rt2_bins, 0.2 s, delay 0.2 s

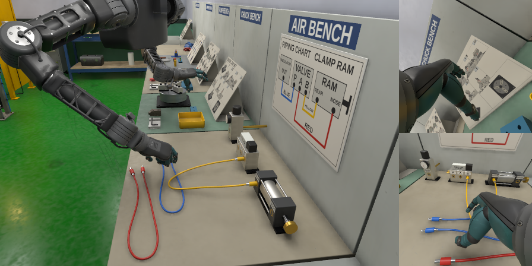R 281 -362 921, -21 45 -87, 95 32 -6, 48, tips 15 4 123, 15 89 124, 6 43 74, -10 40 66. L 170 260 1023, 25 65 -71, -75 -34 -57, 96, tips 15 12 123, 21 -106 124, 4 -106 125, -13 -107 122. Base. Camera 710 -1111 1445, -32 84 -44, 93 36 1

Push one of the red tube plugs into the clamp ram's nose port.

0 119 122 125 130 124 144 129 128 128 128 128 128 128 128 128 128 128 128 128 128 128 128 128 128 128 0 128 128 128 128 128 128 128 128 128 128 128 128 128 128 128
